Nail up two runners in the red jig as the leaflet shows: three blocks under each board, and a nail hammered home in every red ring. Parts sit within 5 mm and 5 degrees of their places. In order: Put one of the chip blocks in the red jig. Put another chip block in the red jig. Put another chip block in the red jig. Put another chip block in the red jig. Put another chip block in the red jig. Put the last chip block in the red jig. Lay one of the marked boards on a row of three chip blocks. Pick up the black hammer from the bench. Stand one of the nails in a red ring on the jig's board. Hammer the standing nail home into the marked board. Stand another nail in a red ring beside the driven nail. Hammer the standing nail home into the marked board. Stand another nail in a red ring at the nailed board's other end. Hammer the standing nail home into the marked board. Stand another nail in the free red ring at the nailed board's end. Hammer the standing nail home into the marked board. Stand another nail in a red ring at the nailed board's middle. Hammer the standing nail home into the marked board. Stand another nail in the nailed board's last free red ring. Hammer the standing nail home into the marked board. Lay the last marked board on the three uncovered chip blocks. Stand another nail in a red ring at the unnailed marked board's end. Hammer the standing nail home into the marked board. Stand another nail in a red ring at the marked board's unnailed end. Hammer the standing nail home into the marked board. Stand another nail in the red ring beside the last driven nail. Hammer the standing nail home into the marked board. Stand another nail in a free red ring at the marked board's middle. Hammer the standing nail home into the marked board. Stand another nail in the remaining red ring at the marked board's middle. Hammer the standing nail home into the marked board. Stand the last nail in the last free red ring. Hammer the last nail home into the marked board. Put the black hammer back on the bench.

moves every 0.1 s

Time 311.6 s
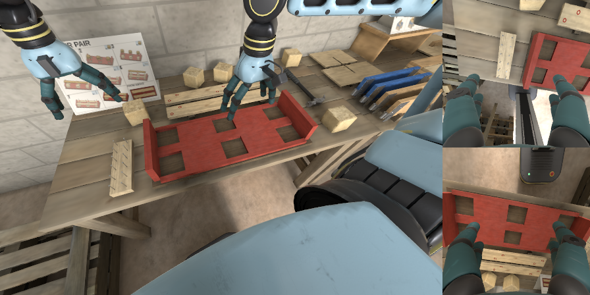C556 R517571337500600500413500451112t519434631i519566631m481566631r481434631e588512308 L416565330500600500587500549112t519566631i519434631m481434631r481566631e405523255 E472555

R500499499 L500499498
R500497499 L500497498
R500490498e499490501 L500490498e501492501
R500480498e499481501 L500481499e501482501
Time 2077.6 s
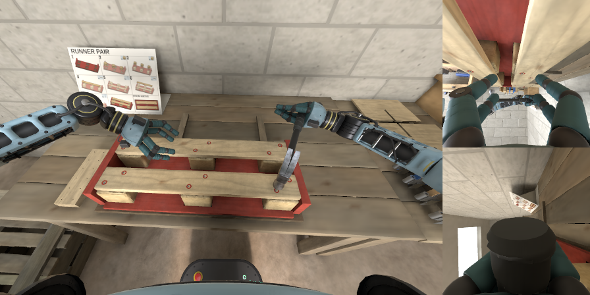C551 R553586370410499543497600496000t519523627i519533641m481510639r481490640e616564273 L461595331580561503496502600059t519538631i519463631m481462631r481538631e379554263 E500550

Rt499532463 L549497482501504484500e506507511
Rm500489497 L549498482501505484500
Rm500489497 L548497483501505485500
L545498483500504486500
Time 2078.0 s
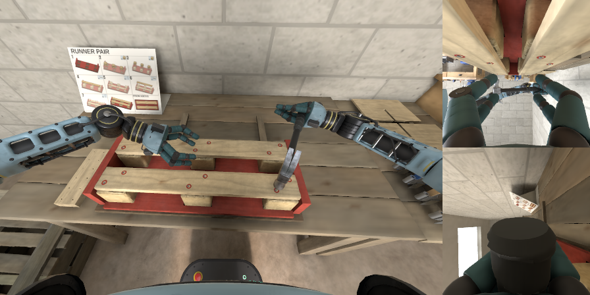C551 R553586370410499543497600496000t518523627i519533641m481509639r481490640e616564274 L479594326589545498502500600059t519538631i519463631m481462631r481538631e381557267 E500550

Rm500489497 L532498488500502490500
Rm500489497 L516499493
Rm500489497
Rt500532463
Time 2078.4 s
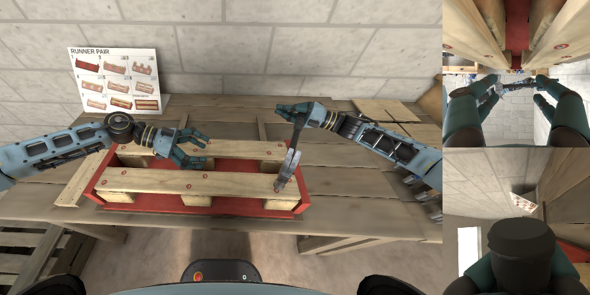C551 R553586369410499543497600496000t518523627i519533641m481508639r481490640e616564273 L485593324592539497503500600059t519538631i519463631m481462631r481538631e383559269 E500550

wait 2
Rm500490498
L497497499
Rm500492498 L492492499
Rm500492498 L485484498
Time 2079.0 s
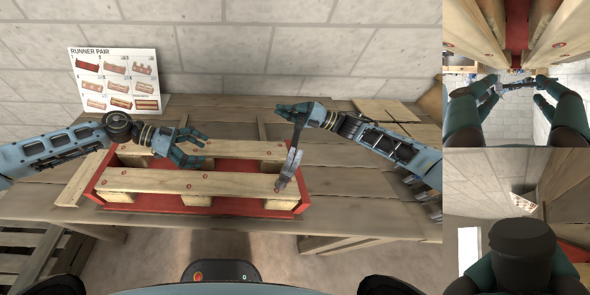C551 R553586369410499543496600496000t518523627i519533641m481510640r481490640e616564273 L483592324592539497503500600059t519538631i519463631m481462631r481538631e383559268 E500550

Rm500492498 L479476497501501501500
R497496498494499501500t501532463 L485477491501501504500
R494492497493497501500 L501485483501501509500
R488486495491493502500 L520498474500500513500
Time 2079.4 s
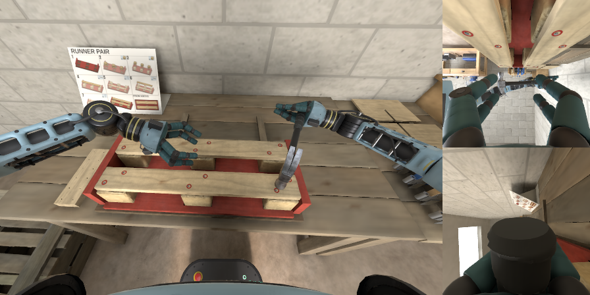C551 R553585369409499541496600494000t519523627i519533641m481510640r481490640e616563274 L480586320589545497503500600059t519538631i519463631m481462631r481538631e380555264 E500550

R481478493489488502500 L534506468501500516500
R474472492485484503500e489484520 L541511464501500517500
R471468492484482503500 L544512463501500518500
R470467491484482503500t500532463 L544513463501500518500
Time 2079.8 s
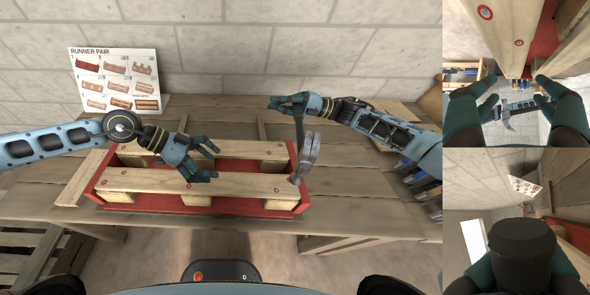C551 R544576366403500523496598482000t519523627i519533641m481510640r481490640e613559279 L495590309578563497503500600059t519538631i519463631m481462631r481538631e384551271 E500550

R470467491485482503500 L544513463501500518500e537471543
R470467491485482503500 L544513462501500519500
R470468491485482502500 L544513462501500519500
R475473492487485501500 L536511469501500515500
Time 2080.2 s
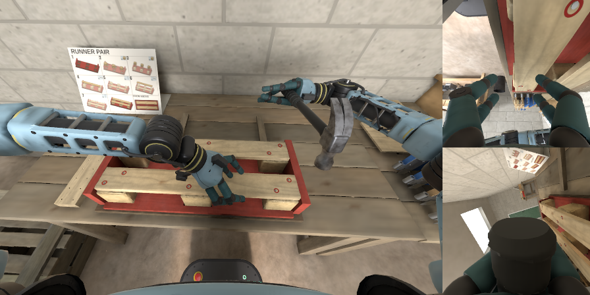C551 R533565363400498502498595469000t519523627i519533641m481510640r481490640e606556286 L510596296561579498504500600059t519538631i519463631m481462631r481538631e399541287 E500550

R484483494 L521506481501500509500
R493492496494496500500t499532463
hold
R498498498495500498500
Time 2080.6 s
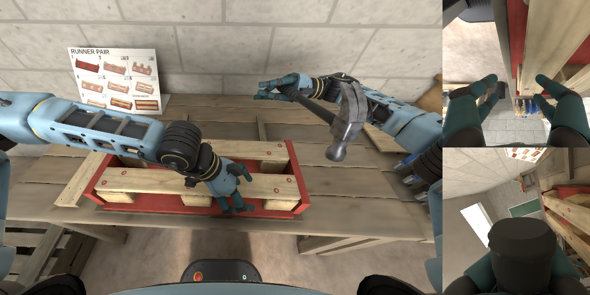C551 R531563362400497496498594466000t518523627i519533641m481510640r481490640e603555289 L514597293557582498504500600059t519538631i519463631m481462631r481538631e407536292 E500550

hold
hold
R500498499495500498500
R499498499495500498500
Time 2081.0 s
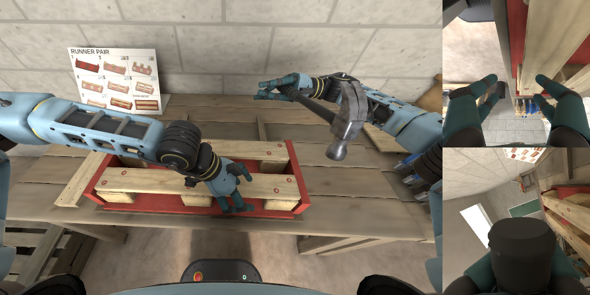C551 R531563362400498497499594465000t518523627i519533641m481510640r481490640e603555289 L514597293557582498504500600059t519538631i519463631m481462631r481538631e407537292 E500550

Rt500532463
R498498498495500497500
R499498498
Rm500491498
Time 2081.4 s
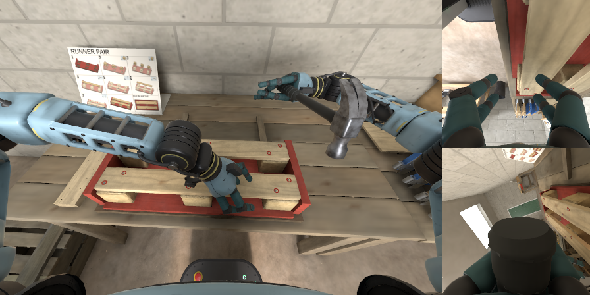C551 R531563362400499497500593464000t518523627i519533641m481510640r481490640e603554289 L514597293557582498504500600059t519538631i519463631m481462631r481538631e407537292 E500550

hold
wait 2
Rm500490498
Rt501532463
hold
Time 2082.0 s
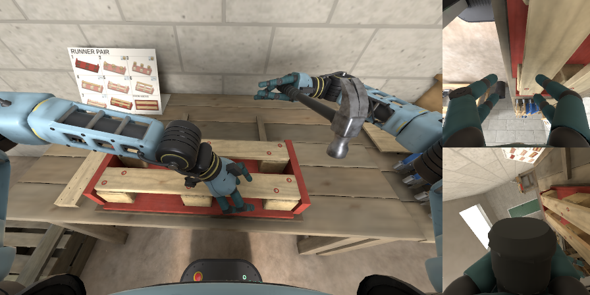C551 R531563362400499497500593464000t519523627i519533641m481513640r481490640e603554289 L514597293557582498504500600059t519538631i519463631m481462631r481538631e407537292 E500550

Rm500488497
hold
hold
Rt500532463 B501503500
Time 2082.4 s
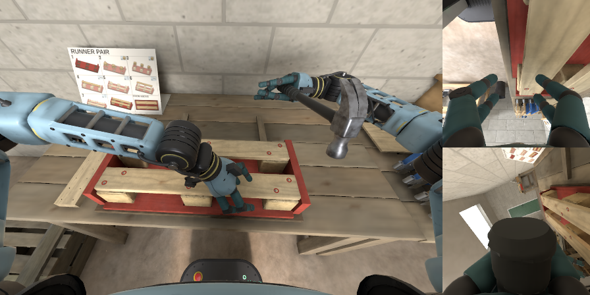C551 R531563362400499497500593464000t519523627i519533641m481510639r481490640e603554289 L514597293557582498504500600059t519538631i519463631m481462631r481538631e407537292 E500550

B503512500
B507524500
B511537500
B514548500
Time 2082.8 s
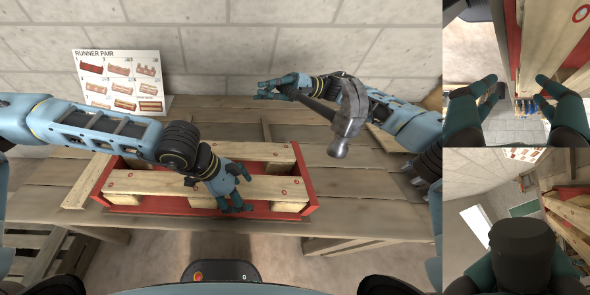C551 R530563362400498496500593465000t519523627i519533641m481509639r481490640e601554290 L513597294557582498504500600059t519538631i519463631m481462631r481538631e405537292 E500550

B516556500
Rt499532463m500493499 L498499498 B518561501
B519563501
B518562500
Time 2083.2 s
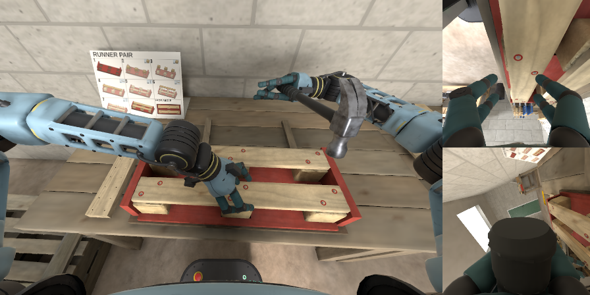C551 R531563362400499497500593464000t518523627i519533641m481512640r481490640e603554289 L514597293557582498504500600059t519538631i519463631m481462631r481538631e407537292 E500550

Rm500492498 B517558500
Rm500492498 B515551500
Rm500491498 B512542501
Rt500532463m500490498 B509530500
